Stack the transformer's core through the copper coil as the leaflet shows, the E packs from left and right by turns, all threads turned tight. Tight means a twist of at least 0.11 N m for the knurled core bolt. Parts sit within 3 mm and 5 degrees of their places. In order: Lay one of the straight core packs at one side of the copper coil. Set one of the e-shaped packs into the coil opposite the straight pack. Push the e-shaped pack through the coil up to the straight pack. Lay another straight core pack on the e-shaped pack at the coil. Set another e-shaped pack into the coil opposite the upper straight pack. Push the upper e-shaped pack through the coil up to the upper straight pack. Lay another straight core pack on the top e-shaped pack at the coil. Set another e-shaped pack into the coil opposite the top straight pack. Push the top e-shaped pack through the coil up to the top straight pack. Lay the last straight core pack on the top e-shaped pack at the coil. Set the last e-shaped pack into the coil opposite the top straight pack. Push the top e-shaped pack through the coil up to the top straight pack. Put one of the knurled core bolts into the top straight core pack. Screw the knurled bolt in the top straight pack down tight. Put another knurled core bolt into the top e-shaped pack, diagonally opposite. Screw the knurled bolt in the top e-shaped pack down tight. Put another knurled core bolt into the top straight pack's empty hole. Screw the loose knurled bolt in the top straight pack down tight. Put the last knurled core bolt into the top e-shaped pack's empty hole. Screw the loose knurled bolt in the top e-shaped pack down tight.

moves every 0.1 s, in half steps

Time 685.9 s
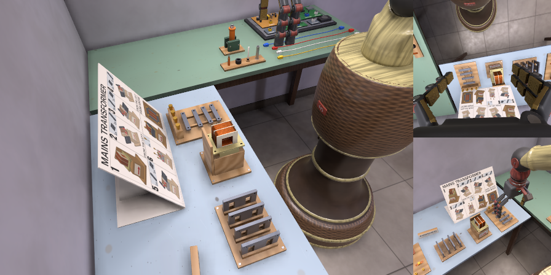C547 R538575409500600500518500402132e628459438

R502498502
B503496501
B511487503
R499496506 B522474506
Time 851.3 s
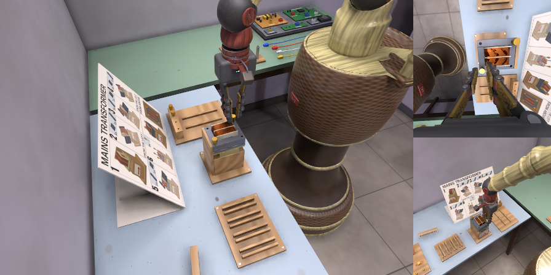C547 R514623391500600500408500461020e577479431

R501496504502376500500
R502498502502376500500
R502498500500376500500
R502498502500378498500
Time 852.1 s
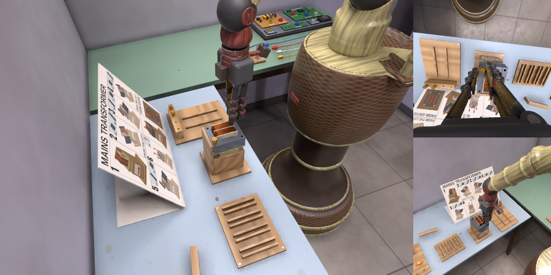C547 R514623391500600500555500416020e576479431

R502498502500378500500
R502496502500378500500
R502496502500376500500
R502496502502376500500
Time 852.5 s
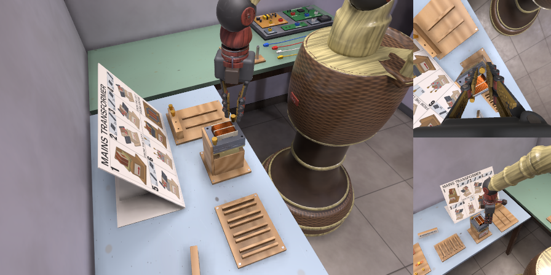C547 R514623391500600500599500488020e576479431

R504498503502376500500
R502498502500378500500
R502496502500378500500
R502496502500376500500
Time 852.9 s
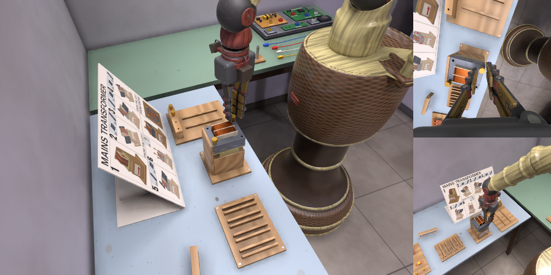C547 R514623391500600501574500568020e576479431

R502498502500376500500
R502500502500376500500
R502500502500378500500
R502498502500384500479
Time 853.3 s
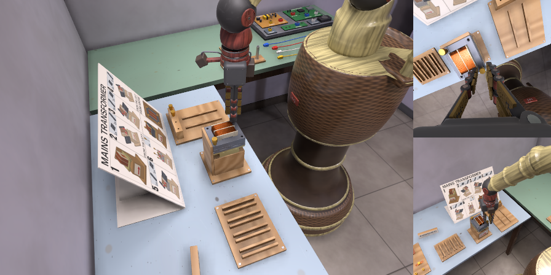C547 R514624391500600500496500600020e576479431

R502498502500414500500
R502498502500450500500
R504498503500478500500
Re500516498
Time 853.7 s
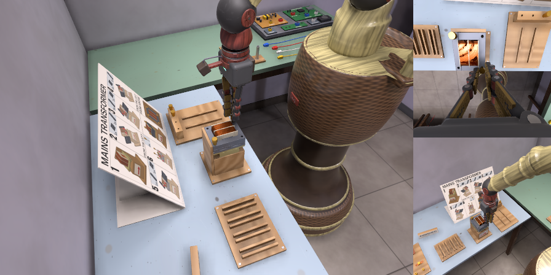C547 R514624391500600500463500593013e576479431

hold
hold
hold
hold
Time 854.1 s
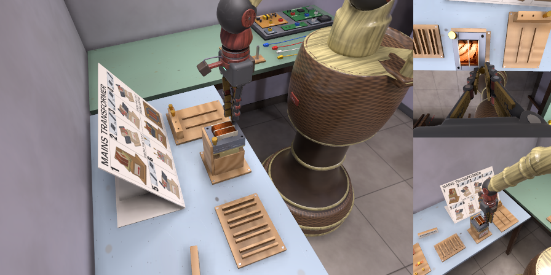C547 R514624391500600500464500593012e576480431

R502498502500548500500
R502498502500594500500
R502498502500618500500
R502498502500620500500
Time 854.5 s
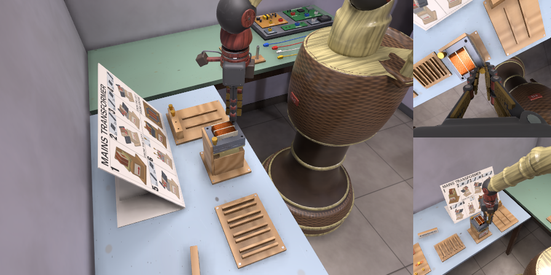C547 R514624391500600500525500597012e576480431

R501498504500622500500
R501498504500622500500
R501498504500620500500
R501498504500620500500
